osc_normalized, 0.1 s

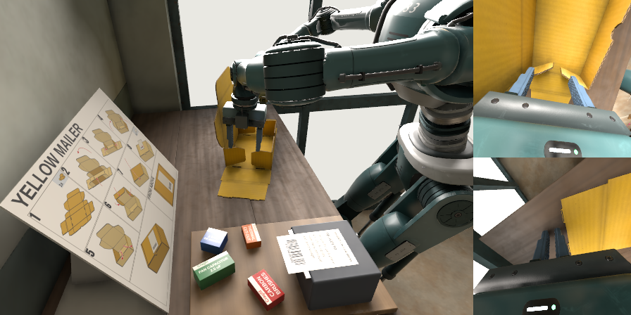R 462 -271 832, 1 0 -100, -2 100 0, 12. L 462 87 893, 3 -5 -100, -100 0 -3, 68. Base. Camera 314 782 1296, 20 -82 -53, -97 -22 -3

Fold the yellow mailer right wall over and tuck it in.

[0.001, 0.031, -0.002, -0.002, 0.001, 0.005, 0.78, 0.000, 0.000, 0.000, 0.000, 0.000, 0.000, -0.24, 0.000, 0.000, 0.000]
